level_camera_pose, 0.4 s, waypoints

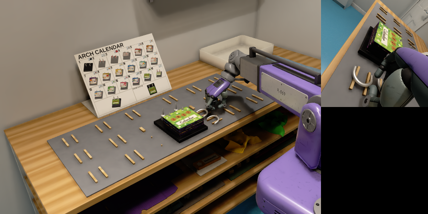R 191 738 1195, -3 100 -2, -90 -4 -44, 4, tips 18 31 104, 18 63 104, 6 36 87, -9 31 78, -18 32 70. Base. Camera 785, -3 51 86, 100 6 0
R548685549497600498410496456004t500500500i500500500m500500500r500500500l500500500 B500500500

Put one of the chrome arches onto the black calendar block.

R548696547496600498411496454004r500500499l501500500
